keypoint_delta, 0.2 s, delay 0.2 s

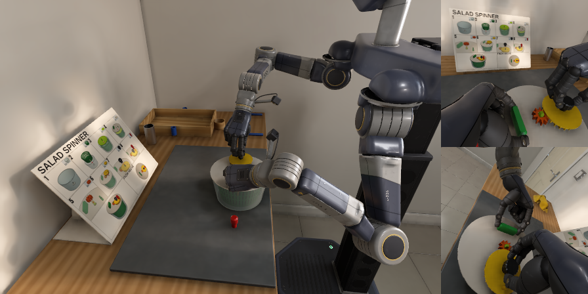R 60 470 752, 0 100 1, -42 0 -91, 22, tips 15 27 124, 24 64 125, 6 64 125, -10 40 60, -21 39 54. L 48 498 644, 7 73 68, 99 0 -11, 33, tips 15 -14 124, 15 -79 125, 6 -45 63, -10 -42 56, -22 -41 51. Base. Camera 637, -1 51 86, 100 2 0

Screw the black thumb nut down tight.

R499500501507499473496499523t503516496i498491498m500492497r500501497l500501498 L500500500485500502516501498t501479496i502520497m500501501r500500501l501501501 B500500500
